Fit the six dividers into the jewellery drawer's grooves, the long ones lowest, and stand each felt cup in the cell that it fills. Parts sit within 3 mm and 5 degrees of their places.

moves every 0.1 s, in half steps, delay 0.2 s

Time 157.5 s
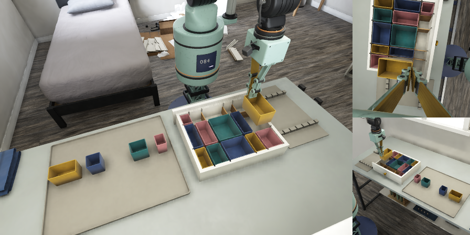C547 R569635404501600498472502596002e555440446

R500532500
R500538500
R500546500
R500552500
R500550500
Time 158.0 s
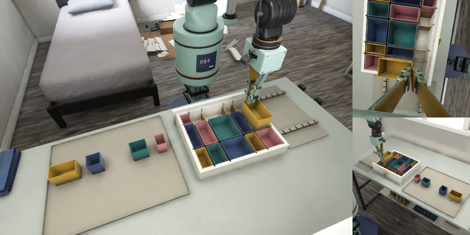C547 R569644404501600498472502596002e558446438

R500540500
R500528500
R500520500500500502510
R500508500500500502507
hold
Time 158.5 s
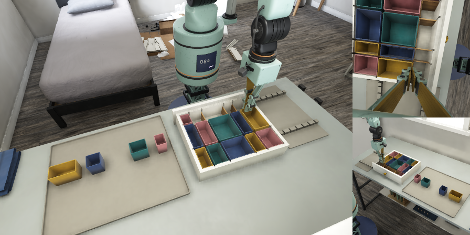C547 R569656404501600498472502596002e562456427

R500502500
hold
hold
hold
hold
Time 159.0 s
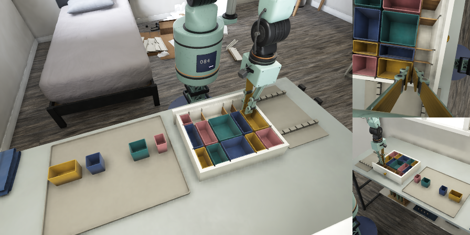C547 R569657404500600498472502596013e562456427

hold
R500486500
R498468500
R483444494500496500500
R462432486500492500500
R428446473500486500500
R399470463502480500500
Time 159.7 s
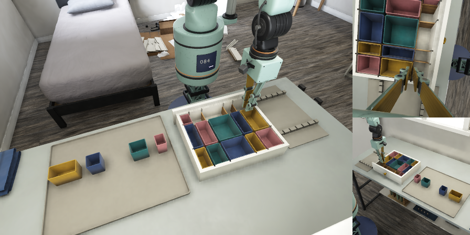C547 R567648403500600497470503595013e556448435

R385492456502474500500
R382498457502470502500
R380502457499466504500
R380502457499464504500
R380502457499462506500
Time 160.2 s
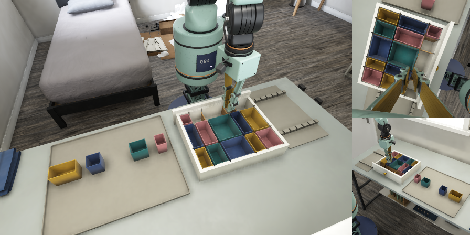C547 R543642394502600498452502588013e537446434

R380502457499460506500
R380502457499458506500
R378502459499458506500
R380504457499456506500
R380504457499456506500
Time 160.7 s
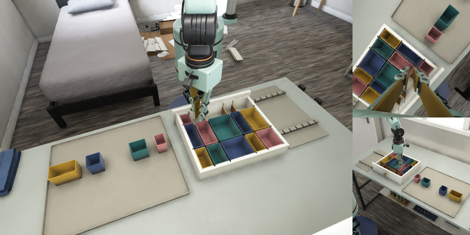C547 R508642382503600499421503561013e511450430

R380502459499456506500
R380502459499456506500
R380502457499458506500
R380502457499460506500
R380504457499460506500
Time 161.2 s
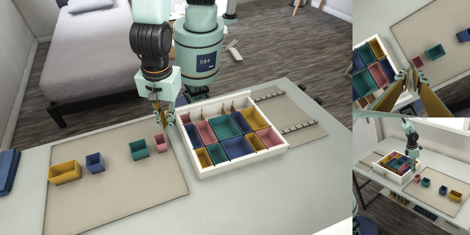C547 R476642370502600500403502524013e491456427

R380504457499462504500
R380502457499464504500
R380504457497466505500
R382506457497470505500
R386508458497474504500
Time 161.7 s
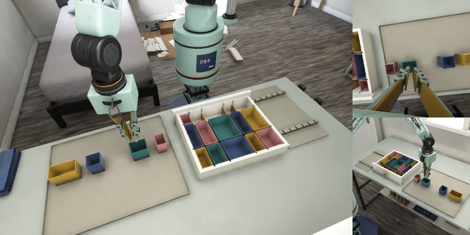C547 R447642360502600501400502492013e477464425

R403512464499480504500
R426518473497486505500
R457522483497492505500
R479524494
R493518496
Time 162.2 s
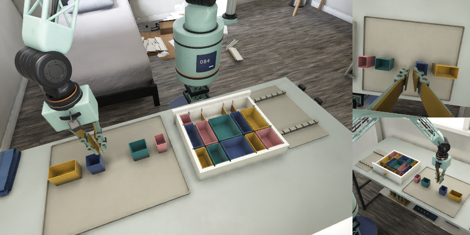C547 R420644351502600501405502470013e462476421

hold
hold
hold
R500510500
R500522500
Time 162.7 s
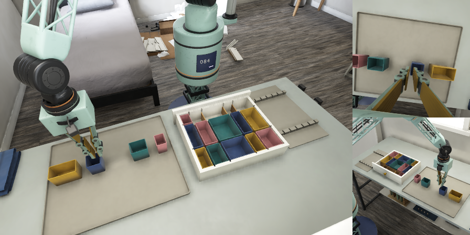C547 R418647350500600500405500469013e460478420

R500538500
R500542500
R500536500
R500522500
R500510500
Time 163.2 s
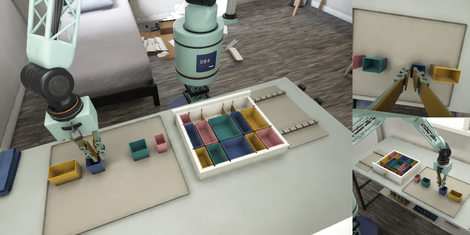C547 R418655350500600500405500469013e458483417

R500504500
hold
R500500500500500500487
hold
hold
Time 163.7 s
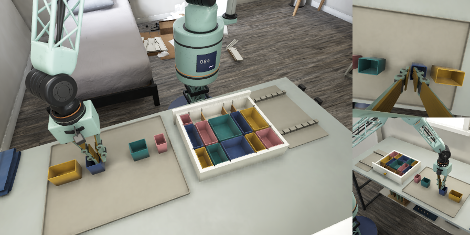C547 R418657350500600500405500469013e458484416

hold
hold
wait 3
R500486500
R500466500
R502434500
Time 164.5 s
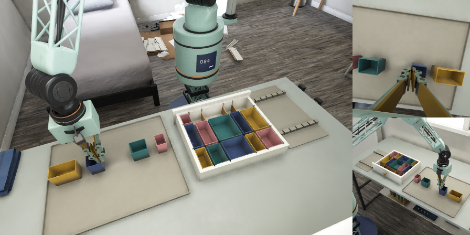C547 R418657350500600500405500469002e458484416

R505410503
R530402514
R558414528
R589444543
R606472550
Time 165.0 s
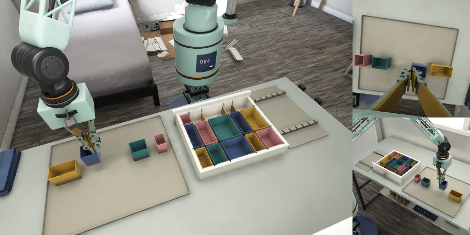C547 R420639351500600499405500469002e464472424

R613492554502502498500
R613498556
R615500556
R615502554
R615502556
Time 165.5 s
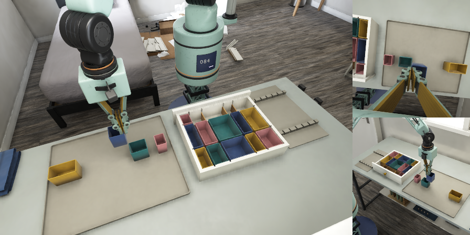C547 R450631365498600498405497470002e485453434

R613502556503502496500
R613502556
R613500554
R615500556
R615502556
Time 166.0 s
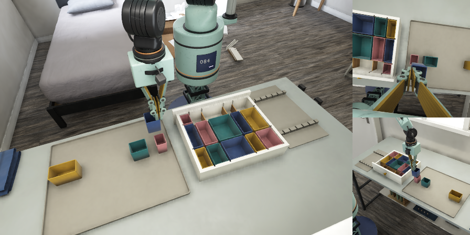C547 R481631380498600498404497471002e502444440

R613502556503502496500
R610504553
R592508548
R572512535
R547514522
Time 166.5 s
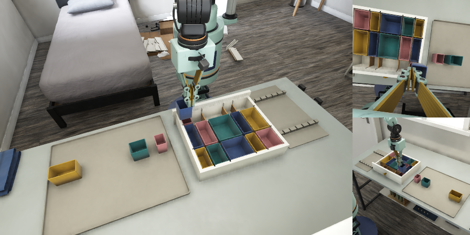C547 R511631395497600498404496472002e520439444

R526516512
R509514504
hold
R500500500
hold
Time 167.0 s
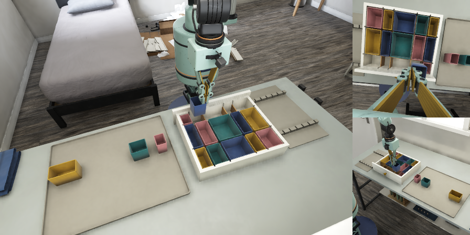C547 R520634399499600500404499472002e523440442

R500502500
R500510500
R500518500
R500524500
R502528500
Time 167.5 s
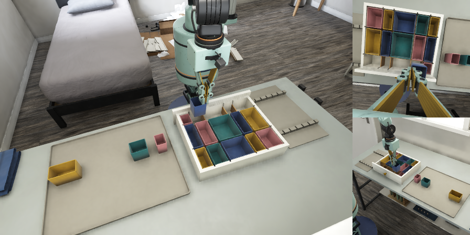C547 R520636399499600500404499472002e523441440

R502532500
R500538500
R498548500
R500554500
R500550500
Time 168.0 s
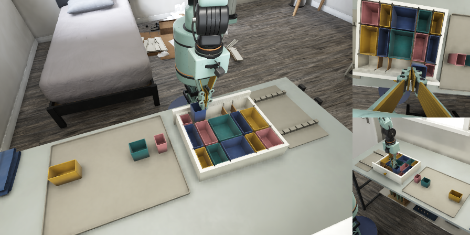C547 R520645399499600500404499472002e523448431

R500540502
R500526500
R500518500500500500510
R500508500500500500507
hold
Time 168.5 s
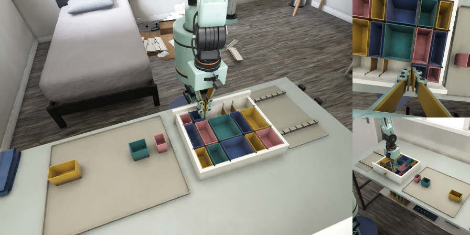C547 R520656399499600500404499472002e522455422

hold
R500500500
hold
hold
hold
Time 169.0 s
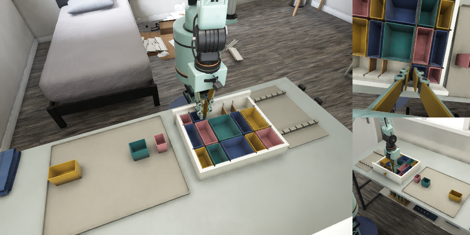C547 R520657399499600500404499472013e522456421

hold
R500486500
R498468500
R483444492
R461432482
R429446467
R401472455
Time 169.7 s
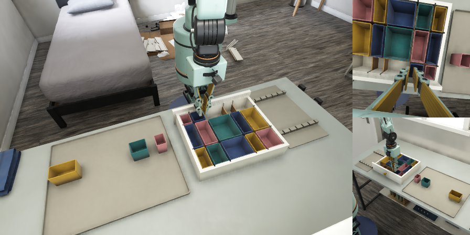C547 R516646397499600499404499472013e520448431

R387494446
R384498448
R385500446500498502500
R382502447
R382504447
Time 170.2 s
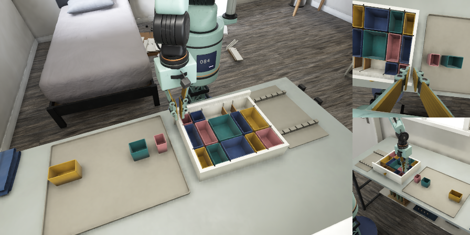C547 R491642385501600500404501472013e504449432

R382502447
R384502448
R384502448
R384504448499498504500
R384504448
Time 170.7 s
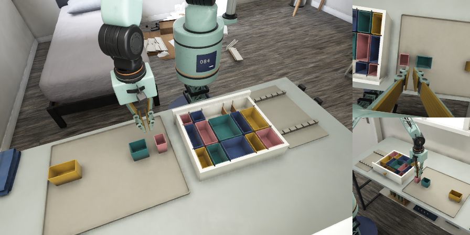C547 R457642370502600501404502471013e482459428

R384504448
R382502447
R383502445497498505500
R385504446
R384506448
